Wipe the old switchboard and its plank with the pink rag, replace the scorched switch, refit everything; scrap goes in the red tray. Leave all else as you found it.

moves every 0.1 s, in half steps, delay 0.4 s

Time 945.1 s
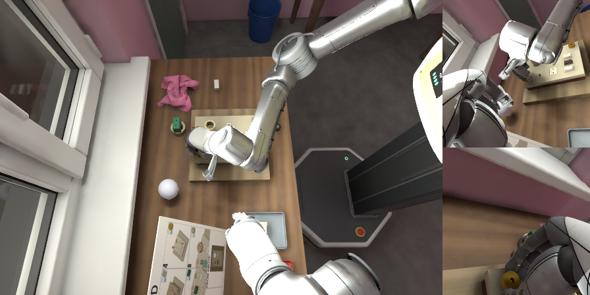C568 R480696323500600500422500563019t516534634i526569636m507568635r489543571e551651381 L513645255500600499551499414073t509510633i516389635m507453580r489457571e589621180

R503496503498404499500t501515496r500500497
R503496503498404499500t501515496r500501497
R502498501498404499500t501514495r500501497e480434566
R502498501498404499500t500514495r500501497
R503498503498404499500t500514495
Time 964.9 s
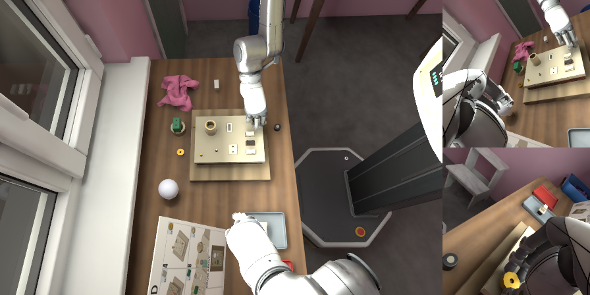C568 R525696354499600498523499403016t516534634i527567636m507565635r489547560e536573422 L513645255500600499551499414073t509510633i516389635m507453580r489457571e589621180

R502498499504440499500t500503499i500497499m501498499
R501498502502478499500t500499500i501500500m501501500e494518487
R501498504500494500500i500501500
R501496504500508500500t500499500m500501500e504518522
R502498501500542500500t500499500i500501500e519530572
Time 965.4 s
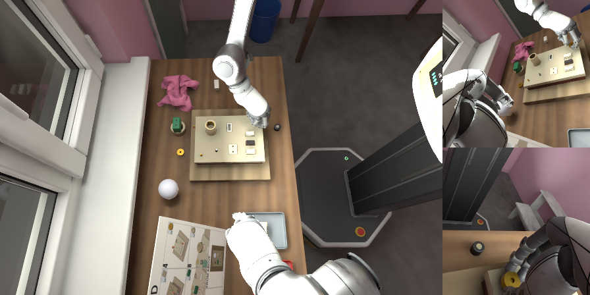C568 R525696354500600499578499438016t516535634i526568636m506566636r489547560e530574406 L513645255500600499551499414073t509510633i516389635m507453580r489457571e589621180

R504500501500578500500t499496500i500503499m500502499e539546620 Le495506504
R503498503500596500500t499493500i499507499m500507499r500498503e550542623
R503498503498598501500t499493500i499506499m500508499r500497507
R502496499499598502500i499503500m500505500r500497507
R504500499499598502500m500501500r500499506
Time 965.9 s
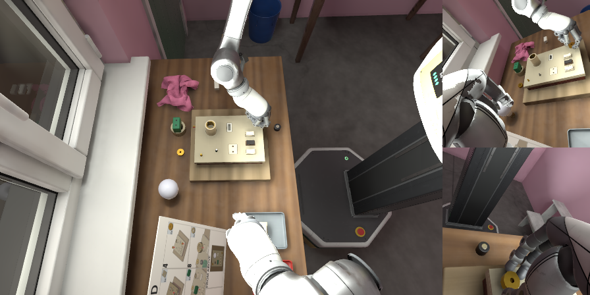C568 R525696354500600500577500436020t516533634i527570636m507569636r489547560e532577411 L513645255500600500551500414073t509510633i516389635m507453580r489457571e589620180

R502498499499598502500m500499500r500500504
R502498501499598502500r500500503
R504500501499598502500r500500502
R504500501499598502500
R502500501499598504500e514574506
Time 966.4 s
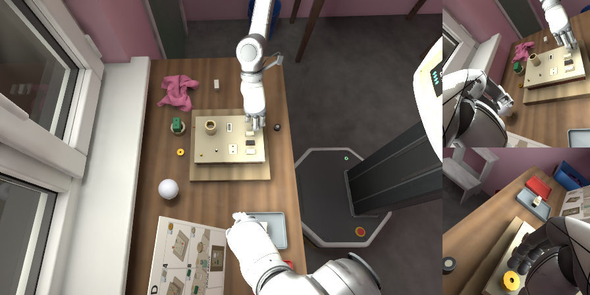C568 R525696354501600501498501400034t515526634i526576635m507577635r489544568e544584436 L514645255500600500551499414073t509510633i516389635m507453580r489457571e589621180

R502500499501598504500t500501500i500497500m500498500
R501500498501598502500t501504501i500494500m500495500e486572465
R504500499501590502500t501508501i500491500m500491500
R504498499501554504500t502510500i500494500m500489500
R504498499503520503500t501505500i500494500m500495500
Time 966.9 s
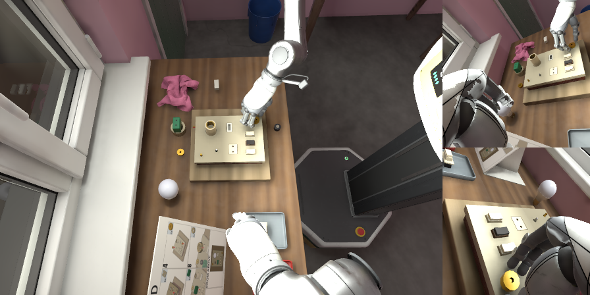C568 R526696355501600500420501440034t515526634i526576636m507576635r489544571e552599445 L514645255500600500551499414073t509510633i516389635m507453580r489457571e589621180

Rt500500499i500500499
Rt501507498i499495498m500497498
R502498501500490500500t501514496i498492497m499494497r500500497
R501498502500456500500t502518494i498490497m499492496e507464523
R501498502498422501500t501517495r500500497e513438538
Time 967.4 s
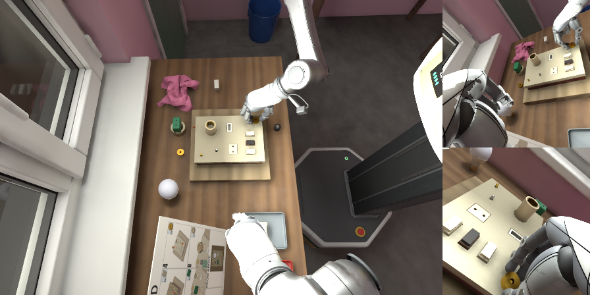C568 R526696354501600500400501495019t516533635i526569636m507567636r489544571e550612438 L513645255500600500551499414073t509510633i516389635m507453580r489457571e589621180

R501498502498408501500t501517495r500500497
R501498502498404501500t501516495m500494498r500500497e509436524
R501498502498404501500t501516495r500500497
R501498502499404498500t501516495r500501497
R501498502499404498500t501516495r500501497
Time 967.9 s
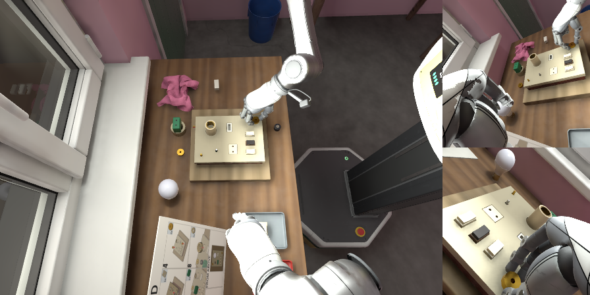C568 R526697354500600501406501466016t516534634i525568635m506565634r489544568e551606442 L514645255500600500551499414073t509510633i516389635m507453580r489457571e589621180

R500498500498404499500t501516495i499490497r500501497
R500498500499404498500t500516495
R501498502501404498500t500516495r500501498e449470425
R500498500501404498500t500516495
R502498499501404498500t500516495r500501499e457502423
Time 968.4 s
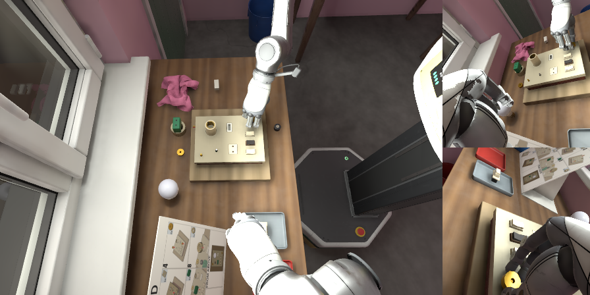C568 R525697354499600501468500405016t516534634i525568635m506565635r489545563e548589442 L513645255500600499551499414073t509510633i516389635m507453580r489457571e589621180

R502498499500404500500t500515495r500501499e463520431
R502498501502414499500t500511497i499493498m500495498e471524436
R501498502502448499500t500503499i500498499m500499499r500499500
R501498502502480499500t500499500i500501500m500501500r500499501
R501496504502494499500
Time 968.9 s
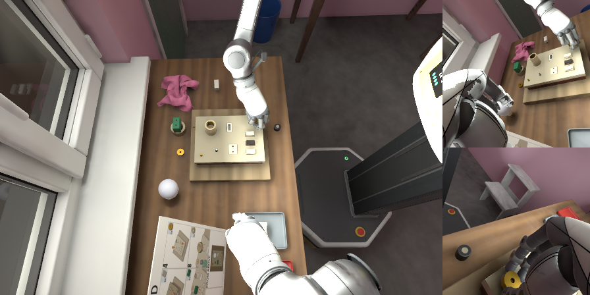C568 R525696354500600499554500416016t516534634i526568635m506566635r489546561e537583425 L513645255500600499551499414073t509510633i516389635m507453580r489457571e589621180

R501494504502506499500t500499500i500501500m500501500
R503496503500542500500t500499500
R503498503500578500500t499497500i500503500m500502500
R503498503498594501500t499494500i499506500m500507500r500499503
R503498503498598501500t499494500i499505500m500508500r500499506
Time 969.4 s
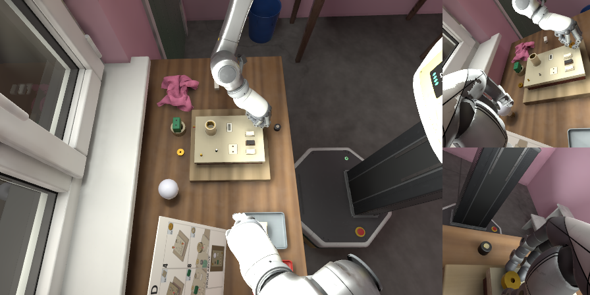C568 R525696354500600500584500446019t516533634i527570635m506567635r489545561e533586416 L514645255500600500551499414073t509510633i516389635m507453580r489457571e589621180

R503498503498598501500r500498507
R502496501499598502500m501502500r500499506
R504498501499598502500r500499505
R504498501499598502500r500500503
R504498501499598502500m500499500
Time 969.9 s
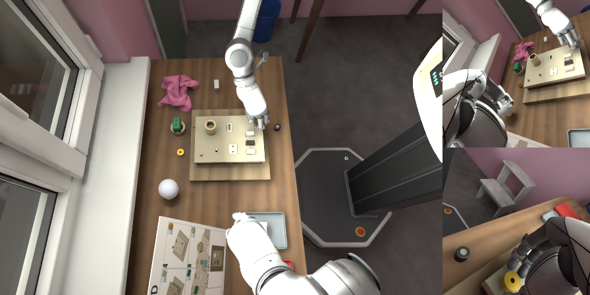C568 R525696354501600501534501406030t515528634i526575635m506574635r489545564e541585431 L514645255500600500551499414073t509510633i516389635m507453580r489457571e589621180

R504498501499598502500
R504502501501598502500e501558496
R504502501501596502500t500501500i500498500m500498500e489560478
R504500499501596502500t501505500i500494500m500495500
R504500499502588501500t501508500i500491500m500491500e478564452
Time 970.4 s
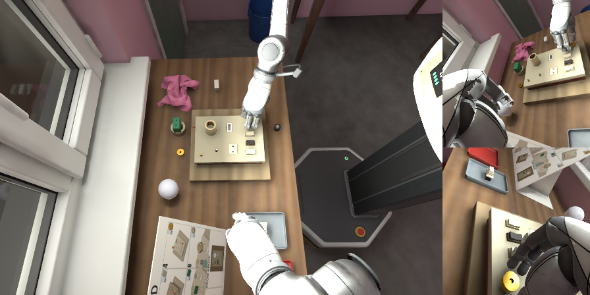C568 R525696354501600500446501416034t515526634i526576635m507576635r489543571e548589442 L514645255500600500551499414073t509510633i516389635m507453580r489457571e589621180

R504500501503554503500t502510501i500489500m500489500
Rt501508501i500495500m500495500
R504500501t500499500i500498500m500499500
Rt500506497i499496498m500497498r500500499
R502500501500492500500t501512495i498492497m499493497r500500497
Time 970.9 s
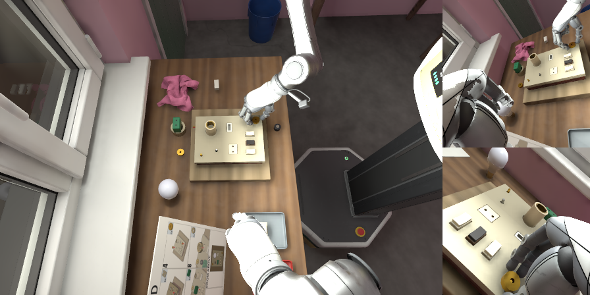C568 R526696354502600499401501488024t515530634i526570636m507571635r489543571e546604437 L513645255500600499551499414073t509510633i516389635m507453580r489457571e589621180

R500500500500456500500t501516494i498490496m499491496e506464521
R500498500500422500500t501515495i498490497r500500497
R502498501500408500500t501517495i499490497r500500497e517438537
R503498503498404499500t501517495r500500497
R502498501499402498500t501516495r500500497
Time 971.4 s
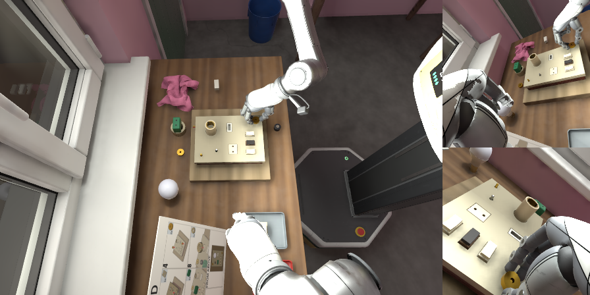C568 R526696354500600500400500493017t516534634i526568636m507567635r489543570e546606435 L513645255500600500551499414073t509510633i516389635m507453580r489457571e589621180

R502498501499404498500t501516495r500501497
R502498501498404499500t501516495r500501497
R502498501498404499500t501516495i498490497r500501497
R502498501499404498500t501516495r500501498
R502498501501404498500t501516495r500501498e460494443
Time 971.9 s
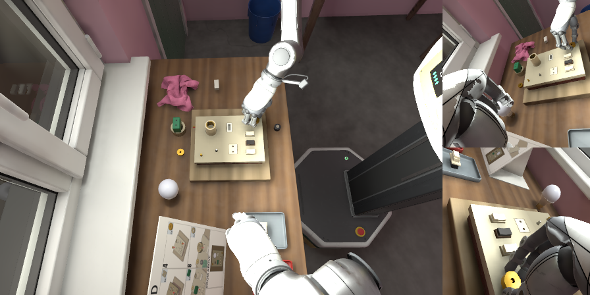C568 R525696354500600501437500422016t516534634i526567635m506565635r489543565e549592442 L513645255500600499551499414073t509510633i516389635m507453580r489457571e589621180

R502498501501406498500t501516495r500501499
R502498501501406498500t501516495r500502499
R502498501502406499500t501516495
R502498501502414499500t500511497i499493498m500495498r500501500
R502498501501448498500t500503499i500498499m500499499r500499500
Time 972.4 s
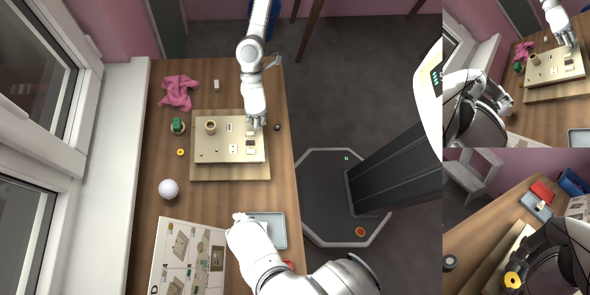C568 R525696354499600500522500402016t516534634i526567635m506565635r489545561e542586434 L513645255500600499551499414073t509510633i516389635m507453580r489457571e589621180

R501498504502480499500t500499500i500501500m500501500
R501496504
R503494503500508500500t500499500i500501500m500501500
R502496501500544500500t500499500
R502498501500578500500t499497500i500503500m500503500
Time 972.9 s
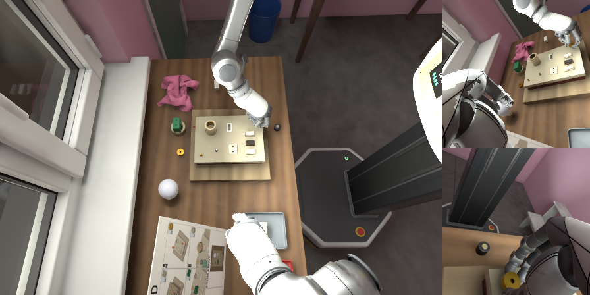C568 R525696354500600499583499444017t516533634i526568635m506565635r489547560e534587417 L513645255500600500551499414073t509510633i516389635m507453580r489457571e589621180

R503498503500594500500t499493500i500506500m500508500r500499504
R504498505498598501500i499506500m500508500r500499506
R503496503498600501500t499496500m501505500r500499506
R504498501498600501500r500499506
R504498501499598502500t500501500r500499505
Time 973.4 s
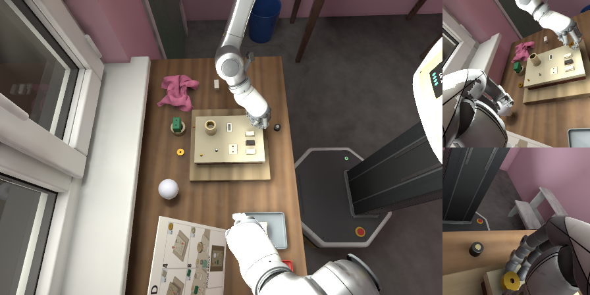C568 R525696354500600501565500424022t515531634i526570636m506569635r489546560e536586424 L513645255500600500551499414073t509510633i516389635m507453580r489457571e589621180

R502498501499598502500r500499504
R504498501499598502500
R504498501499598502500i500499500
R504500501501598502500
R504502501501598502500t500501500i500497500m500498500e489562478
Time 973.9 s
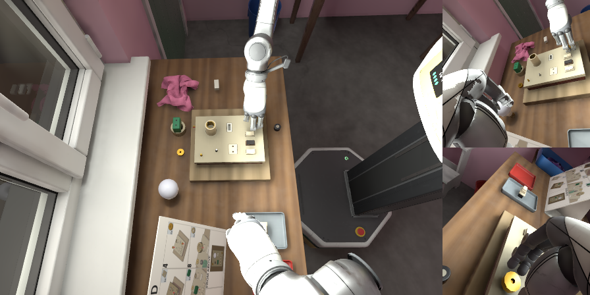C568 R525696354501600501480501402034t514525634i525576636m507576635r489544569e546586439 L514645255500600500551499414073t509510633i516389635m507453580r489457571e589621180

R504502501501598502500t501504500i500495500m500494500
R504500501502590501500t501508501i500492500m500491500e478562454
R504498501502554501500t502510501i500494500m500489500
R504498501503518503500t501506500i500494500m500495500
Rt500501499i500498499m500499499
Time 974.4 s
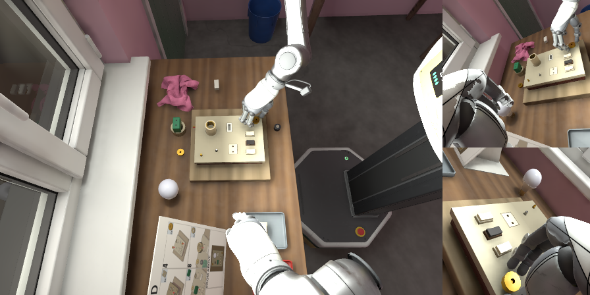C568 R526696354501600499411501455032t515526634i525575636m507576635r489543571e548597440 L514645255500600499551499414073t509510633i516389635m507453580r489457571e589621180

Rt501508497i499495498m499496497r500500499
R503500503500492500500t501514495i499492497m499492496r500500497
R502498501500458500500t501517495i498490497m499491496
R501498502500424500500t501514496i499491498m500492497r500500497e515444537
R501498502500406500500t501515495i498490497r500500497
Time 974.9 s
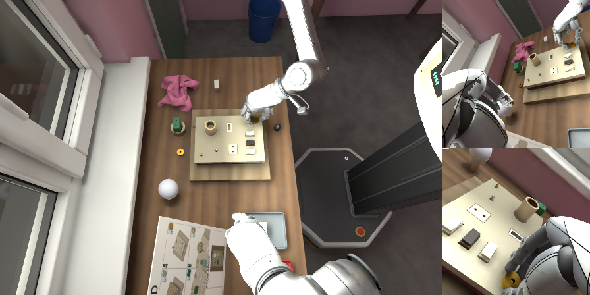C568 R526696354500600500400500495019t516533635i526568636m507568636r489543571e545606435 L513645255500600500551499414073t509510633i516389635m507453580r489457571e589621180

R503498503498404499500t501516495i499491497r500500497e514442527
R503498503498404499500t501516495r500500497
R502498501499404498500t501516495r500501497
R502498501499404498500t501515495r500501497
R502498501498404499500t501515495r500501497
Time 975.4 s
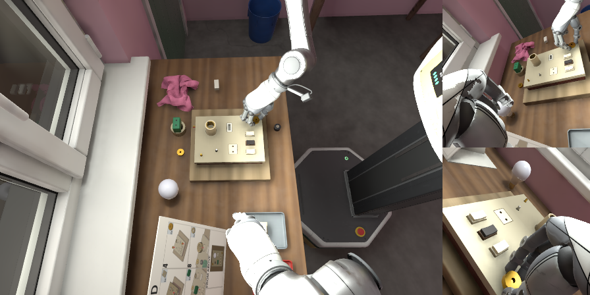C568 R526697354500600501414500450017t516534634i526567636m507567635r489544567e548597440 L514645255500600500551499414073t509510633i516389635m507453580r489457571e589621180

R502498501499404498500t501515495r500501498
R502498501499404498500t501516495
R502498501501404498500t501515495r500502499e459504439
R502498501501404498500t501515495
R502498501501406498500t501515495
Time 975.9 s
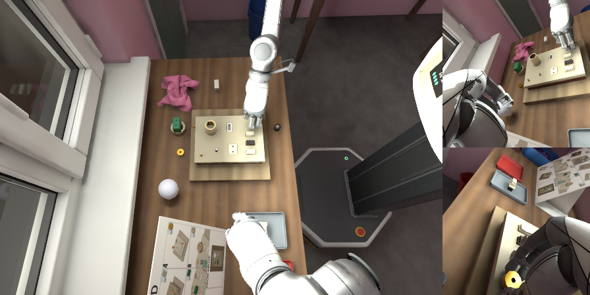C568 R525697354499600500486500401017t516534634i526568635m507567635r489545562e546587440 L513645255500600500551499414073t509510633i516389635m507453580r489457571e589621180

R502498501502416499500t500511497i499494498m500495498
R502498501502448499500t500503499i500498499m500498499
R503498503502480499500t500499500i500501500m500501500r500499500
R503496503
R503494503500508500500i500501500m500501500
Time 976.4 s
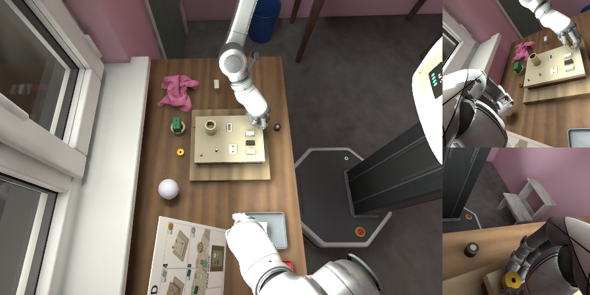C568 R525696354500600499569500427017t516534634i526568635m507567635r489547560e536587423 L513645255500600500551499414073t509510633i516389635m507453580r489457571e589622180

R502494501500542500500t500499500i500501500m500501500
R502496501500578500500t500497500i500503500m500503500e528496561 Le495502506
R503498503500594500500t499494500i500506500m500507500r500499504
R504500505498598501500m500506500r500499506
R503498503498598501500r500499506
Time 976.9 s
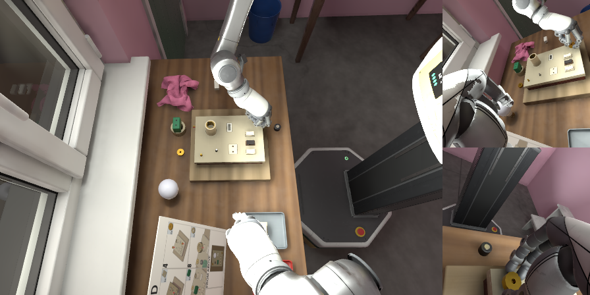C568 R525696354500600500583500444021t516532634i526569635m507569635r489546560e534587418 L514645255500600500551499414073t509510633i516389635m507453580r489457571e589622180

R502496501498598501500r500499506
R504498501499598502500r500499505
R504498501499598502500
R504498501499598502500
R502500501501598502500r500500501
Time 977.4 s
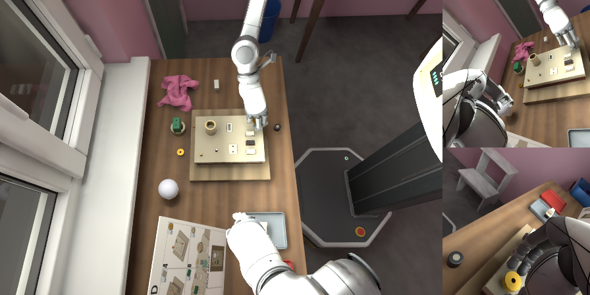C568 R525696355501600501516501401033t515526634i526575635m507576635r489545566e543585435 L514645255500600500551499414073t509510633i516389635m507453580r489457571e589622180

R504502501501598502500e498552494
R504500499501598502500t500501500i499499500m500498500e486558475
R504500499501598504500t501505500i499495500m500494500e479562462
R504502501503588503500t501508500i500492500m500491500
R504500501502552501500t502510500i500489500m500489500
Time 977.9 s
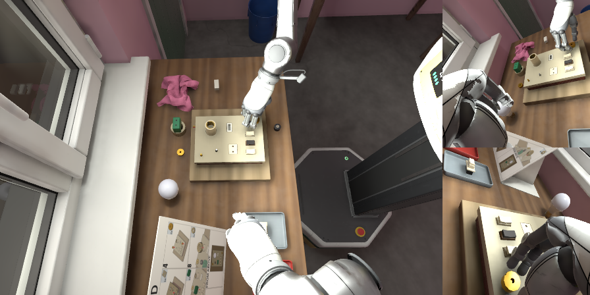C568 R526696355502600500432501427033t515526634i526575635m507576635r489544571e549591442 L514645255500600500551499414073t509510633i516389635m507453580r489457571e589622180

R504500501502518501500t501508500i500496500m500495500
R504500501t500499500i500499500m500499499
Rt500505498i499497499m499496498r500500499
R502500501500490500500t501511496i499493497m499492496r500500497
R502500501500456500500t501515495i498491497m499490496e509468522
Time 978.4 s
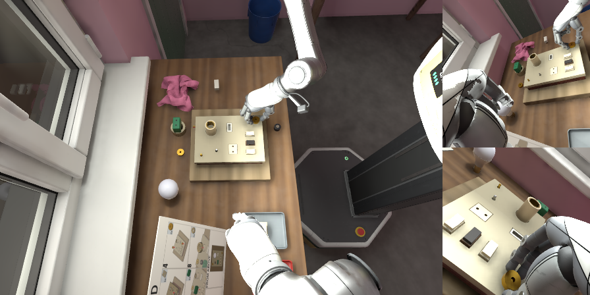C568 R526696354501600499400501494020t516532634i526569636m507568636r489544571e545605435 L513645255500600500551499414073t509510633i516389635m507453580r489457571e589622181

R502498501500424500500t501514495r500500497
R502496501498408501500t501515496i499491498r500500497e517436537
R503496503498402501500t501515496r500500497
R502498501499402498500t501515496r500500497
R502498501499404498500t500514496i498490497r500501497
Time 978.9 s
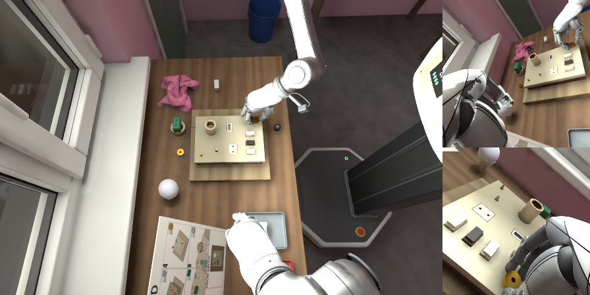C568 R526697354500600500402500482017t516534634i526568635m506567635r489544569e546603437 L513645255500600500551499414073t509510633i516389635m507453580r489457571e589622181

R502498501498404499500t500514496r500501497
R502498501499404498500t500514495r500501497
R502498501499404498500t500515495
R502498501499404498500t500514495r500501498e465500450
R504498501501406498500t500514496
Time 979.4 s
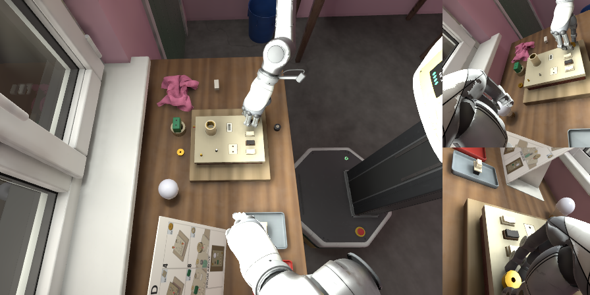C568 R525696354499600501452500412016t516534634i526568636m506566635r489544564e548589442 L513645255500600500551499414073t509510633i516389635m507453580r489457571e589622180

R504498501501406498500t500514496r499501499
R504498501501406498500t500515496
R503498503501414498500t500511497i499494498m500495498r500501500
R503498503502448499500t500503499i500498500m500499500r501500500
R503498503502482499500t500500499i500501500m500501500
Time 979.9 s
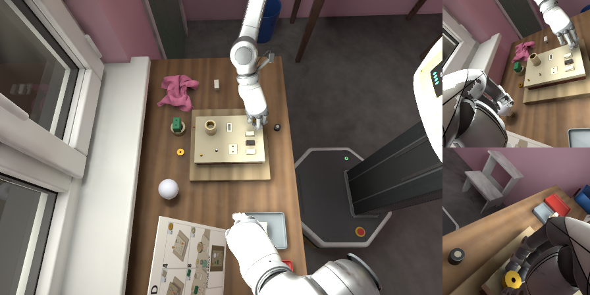C568 R525696354499600500539500408016t516534633i525568636m506566635r489546561e541586431 L513645255500600499551499414073t509510633i516389635m507453580r489457571e589621180

R504494505502496499500t500499500i500501500m500501500
R503494503502506499500i500501500m500501500
R502496501500542500500t500499500i500501500m500500499
R502498501500578500500t500497500i500504500m500503499
R503498503498596501500t499494500i500506500m500507500r500498504
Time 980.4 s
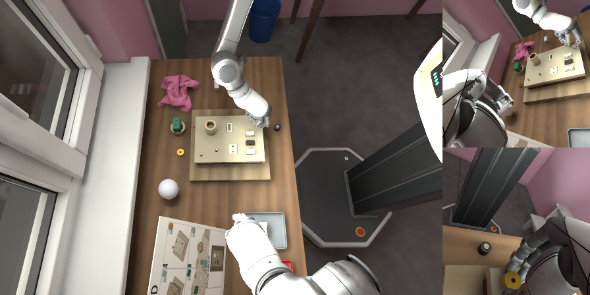C568 R525696354500600500584500446019t516533634i525568636m506567635r490546560e534587417 L513645255500600500551499414073t509510633i516389635m507453580r489457571e589621181

R503496503498598501500t499495500m501508500r500499506
R503496503498598501500m501504500r499499507
R502498501499598502500r500499506
R502498501499598502500m500499500r500499505
R502498501499598502500
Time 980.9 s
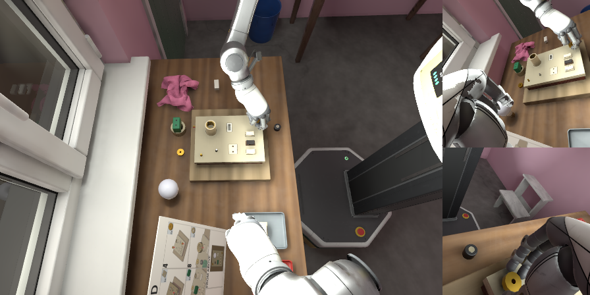C568 R525696354501600501550500413027t515529634i525572636m506572635r490546561e539586428 L513645255500600500551500414073t509510633i516389635m507453580r489457571e589621181

R502498501499598502500
R504500501501598502500
R504500501501598502500e498552494
R504500499501596502500t500501500i500497499m500498500e488556479
R504500499501596502500t501504500i500493499m500495500
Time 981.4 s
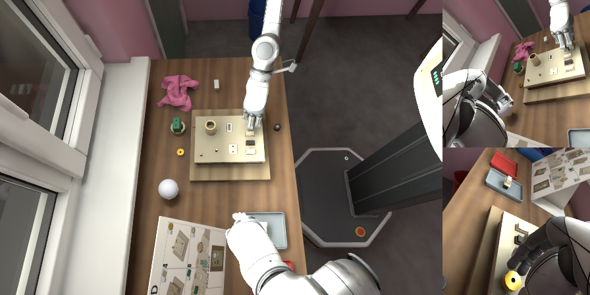C568 R526696355501600500463501407033t515526634i525575636m507576635r490544571e547587441 L514645255500600500551499414073t509510633i516389635m507453580r489457571e589621181

R504500499503588503500t501507501i500490500m500492500e476562453
R504500501503554503500t502510500i500490500m500490500
R504500501t501509500i500502500m500495500
Rt500501500m500501500
Rt500505498i499494498m500497498
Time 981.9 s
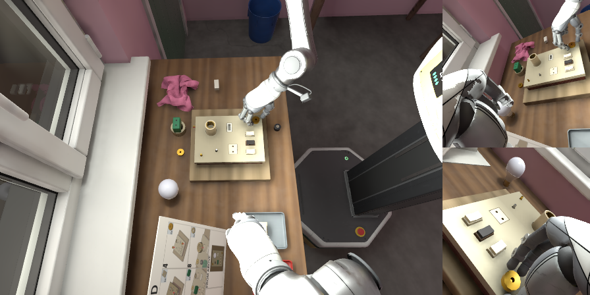C568 R526696354502600499404501472030t515527634i525572635m507574635r489544571e547600439 L513645255500600499551499414073t509510633i516389635m507453580r489457571e589622181

R502500501500492500500t501510497i499488498m500492497r500500497
R500500500500458500500t501510497i499489498e507470519
R502498501500422500500t501512497m499492497r500500497
R503498503500406500500t501515495i498492497r500500497e520438540
R503498503499404498500t501516495i498490497m499493497r500500497
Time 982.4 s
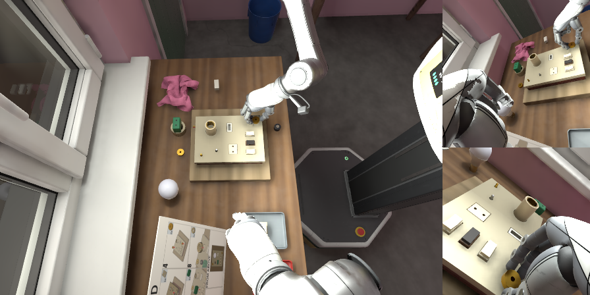C568 R526696355500600500400500495020t516534634i526571635m507570636r489544571e545605434 L514645255500600500551499414073t509510633i516389635m507453580r489457571e589622180

R502498501499404498500t501516495m500493497r500500497
R502498501498404499500t501515495r500501497
R502498501498404499500t501515495r500501497
R502498501499404498500t501515495r500501497
R504498501499404498500t501515495e470492461
